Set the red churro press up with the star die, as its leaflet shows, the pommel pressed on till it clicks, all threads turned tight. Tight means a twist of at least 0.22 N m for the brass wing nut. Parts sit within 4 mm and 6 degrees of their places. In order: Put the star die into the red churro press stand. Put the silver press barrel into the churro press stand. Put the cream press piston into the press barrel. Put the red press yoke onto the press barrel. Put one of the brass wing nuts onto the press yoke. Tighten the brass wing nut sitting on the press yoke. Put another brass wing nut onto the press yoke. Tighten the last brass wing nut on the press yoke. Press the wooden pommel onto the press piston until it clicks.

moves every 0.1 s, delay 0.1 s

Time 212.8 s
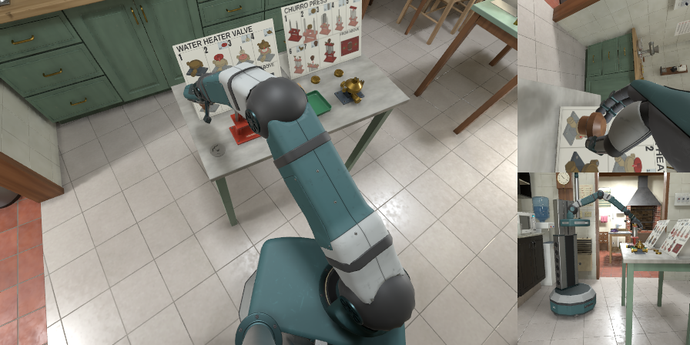C562 R454664412520586548408500539035t515520624i524571626m506569625e513573314 E512562

R515446500500502500500
R520448500500502500500
R526452500500503500500
R536462500499505500500
R545475499499506499500
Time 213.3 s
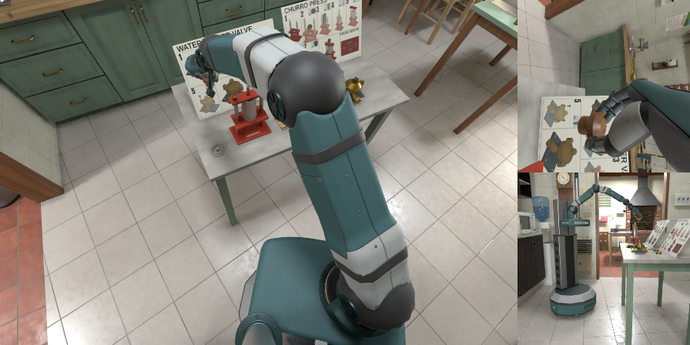C562 R466639411522586547410500544035t515520624i524571626m506569625e522558306 E512562

R550490499500507499500
R550500500500507500500
R544506500500506500500
R538508500500505499500
R529511500500504499500
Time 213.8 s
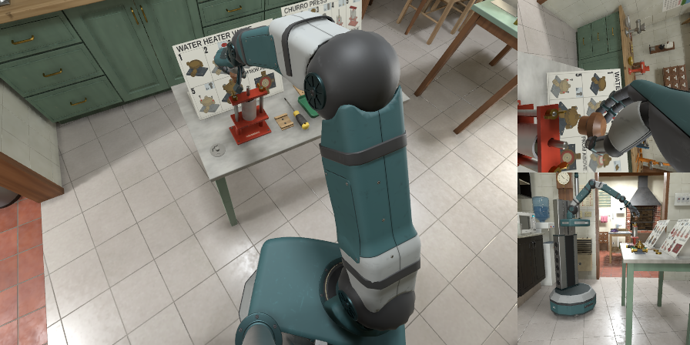C562 R489638411528585544415500553035t515520624i524571626m506569625e531551303 E512562

R520512501500503500500
R510509501
hold
hold
hold
Rt504527492m500490497
